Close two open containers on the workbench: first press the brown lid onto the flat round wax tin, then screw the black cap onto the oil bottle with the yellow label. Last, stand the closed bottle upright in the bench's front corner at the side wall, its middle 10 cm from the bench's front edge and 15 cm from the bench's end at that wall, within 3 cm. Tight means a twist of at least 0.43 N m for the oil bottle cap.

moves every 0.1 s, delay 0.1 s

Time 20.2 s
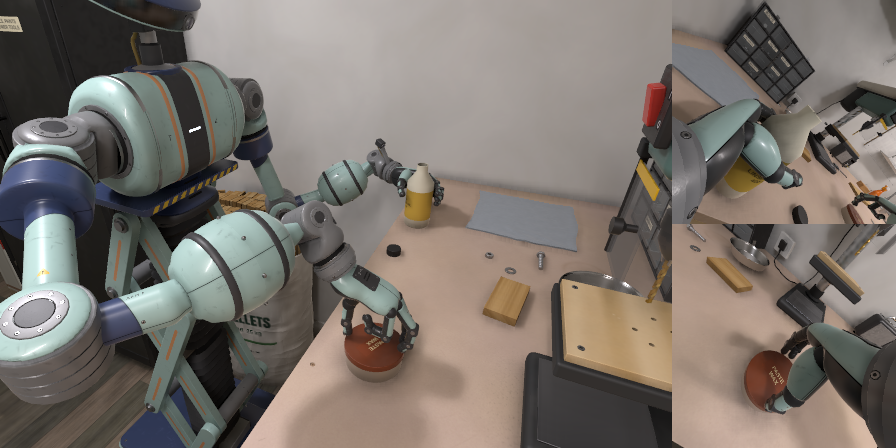C529 R515618370501600500595499469072t515502624i524589625m506591625r490540566e427572324 L553607482493510401400500507063t515492624i521414626m504414625r488414622e457635519

R498502501t500513500i499494500m500494500r500501498 Lt500489500i500511500m500511500r500511500
Rt500502500i500499500m500498500r500501500 Lt500489500i500503500m500511500r500511500
R498501500r500500501 Lt500499500i500496500m500511500
R499501501 Lt500503500m500511500r500499500
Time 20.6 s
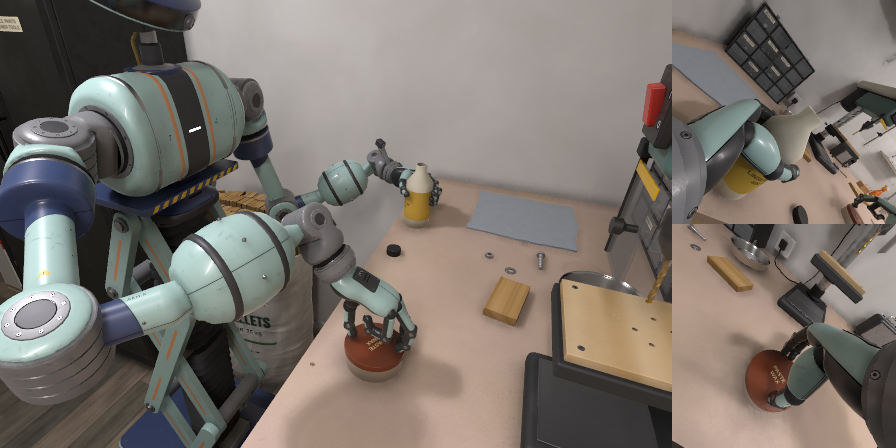C529 R515619370501600500595499469066t515507624i524587625m506588625r490540566e427573324 L553607482493510401400500507050t515487624i521417626m504426626r487421622e457635519

R499502501 Lt500495499i500505499m500500499r500502499
R499504501 Lt501480497i500514498m500500498r500503499
R498507501 Lt502468493i500520497m500503497
R498510501 Lt502470493i500516498m500508498r500505499
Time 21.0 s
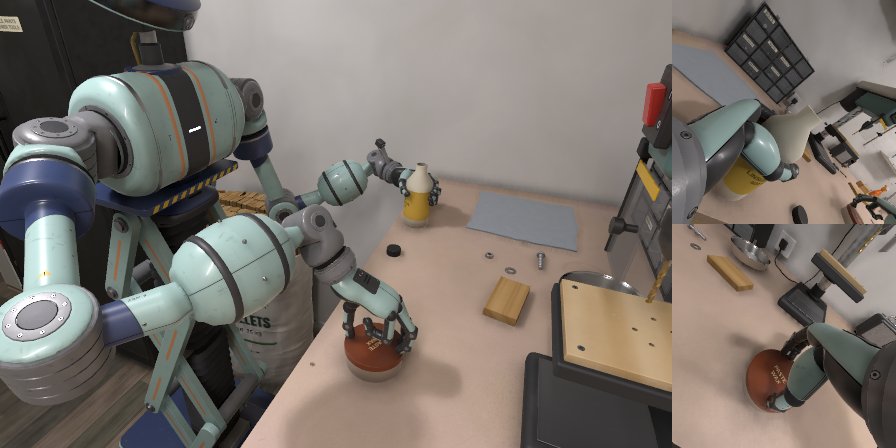C529 R515620370502600500595498469068t515505624i524588625m506588625r490540566e427573324 L553607482493510401400500507042t515482623i521423624m504425625r487421622e456635519

R498512500 Lt502472494i499517498m500511498r501506499
R498513500
hold
R497510500 Lm501508497
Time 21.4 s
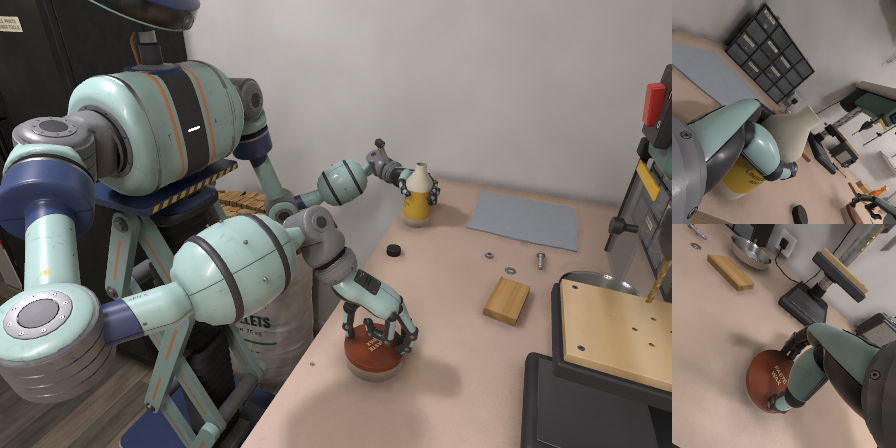C529 R516620370501600500595499470068t514504624i524588625m506588625r490540566e427573324 L553607483493510401400501507041t515481623i521424625m504427625r488421621e456635519

R497505500
R497498500t501501501m500501501
R497490500
R498481501
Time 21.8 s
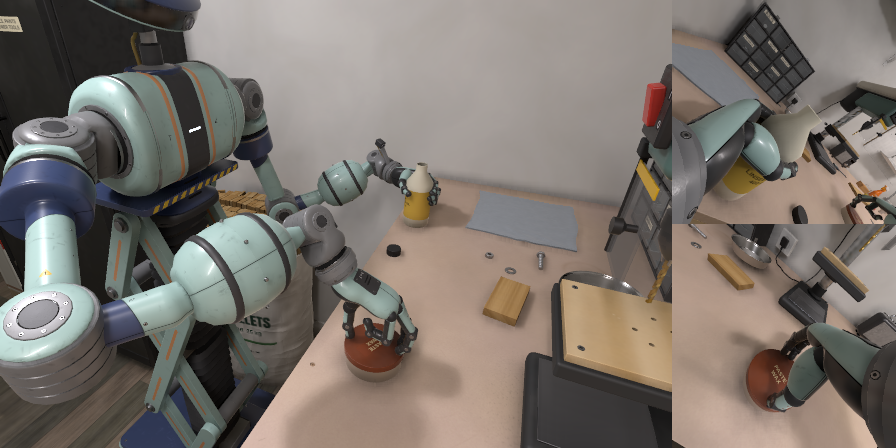C529 R515618370501600500595499469068t515506625i524588625m506589626r490540566e427572324 L553607482493510401400500507040t516481623i521424625m504427625r488421621e457635519

R498477501m500499500
R498484502
hold
R499499501
